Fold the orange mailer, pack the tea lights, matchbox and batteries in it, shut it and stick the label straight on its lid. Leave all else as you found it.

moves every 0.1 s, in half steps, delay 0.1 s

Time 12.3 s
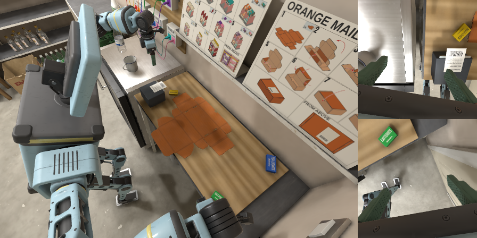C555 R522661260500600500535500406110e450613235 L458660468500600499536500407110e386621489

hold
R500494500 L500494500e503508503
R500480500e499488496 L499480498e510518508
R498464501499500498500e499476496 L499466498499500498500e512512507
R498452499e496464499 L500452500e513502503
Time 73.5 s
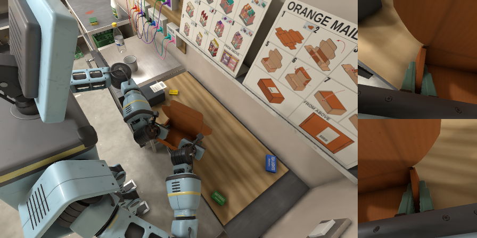C555 R524697352539566564585500448010e501663239 L483700378537568563586500449009e431640409

hold
hold
R502530499 L501506502504498499506
R501532498
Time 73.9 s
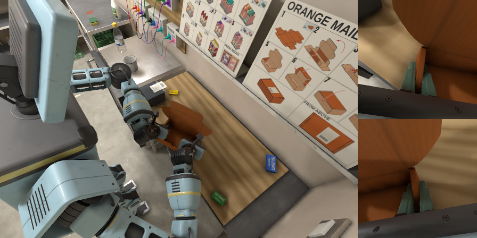C555 R524698352539566564585500448010e501664239 L483700378537568563586500449009e431640409

R501534498
hold
hold
R502528499499502502505
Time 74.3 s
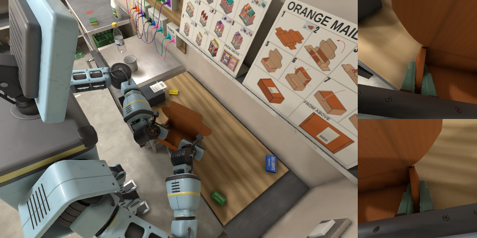C555 R524699352539566564585500448010e501664239 L483700378537568563586500449009e431640409

hold
R502524499498502501500
hold
hold
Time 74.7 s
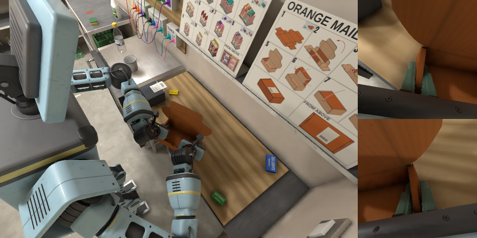C555 R524700351539568562585500447015e501664240 L483700378537568563586500449009e431640409

hold
R502516501
R502508501
R501498504 L502506506503500497500
R498496509506510498500 L508504523503510497500
R494496518506520498500 L514504546503520497500
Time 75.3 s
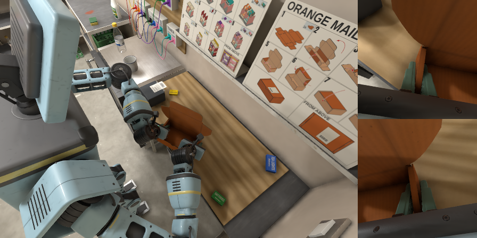C555 R524699351540568562584500446015e501664240 L483700378538568562586500449009e431641409

R490500525502528499500 L519506565504526499500e470470558
R487502530499532498500 L522506575504530499500e463466563
R485502529499534498500 L524506576504534499500e454470568
R482502527502534499500 L525506572502534499500e452474562
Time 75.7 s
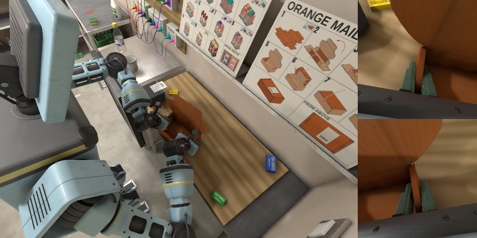C555 R522699356550567554573500432015e499673250 L487700389549568555575500434009e425634421

R484500525502530499500 L522506562501530498500e457478550
R485502521500524500514 L517506549501524498519
R493500512 L509502529503514497500
R497490505500504500519 L503494512503506497515
